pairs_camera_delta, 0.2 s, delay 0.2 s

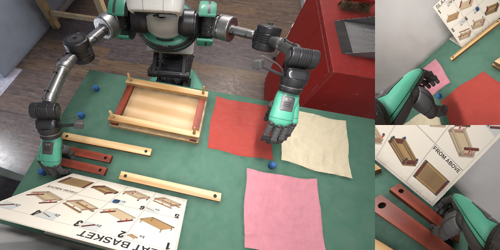R -428 141 710, -1 47 88, -13 87 -47, 33, tips 15 23 124, 21 71 126, 4 71 125, -12 71 121, -28 74 109. L 250 9 624, -1 48 88, 24 -85 46, 59, tips 15 -10 124, 21 -84 126, 4 -84 125, -13 -85 122, -28 -87 109. Base. Camera 1511, 1 -48 -88

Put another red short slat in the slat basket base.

R: position x=+0 y=+0 z=+0 grip=-11 thumb thumb_x=+0 thumb_y=+5 thumb_z=+0 index index_x=+0 index_y=-8 index_z=-1 middle middle_x=+0 middle_y=-4 middle_z=+0 ring ring_x=+0 ring_y=-4 ring_z=+0 little little_x=+0 little_y=-6 little_z=+0 | L: position x=+0 y=+0 z=+0 grip=+1 thumb thumb_x=+0 thumb_y=+0 thumb_z=+0 index index_x=+0 index_y=+0 index_z=+0 middle middle_x=+0 middle_y=+0 middle_z=+0 ring ring_x=+0 ring_y=+0 ring_z=+0 little little_x=+0 little_y=+0 little_z=+0
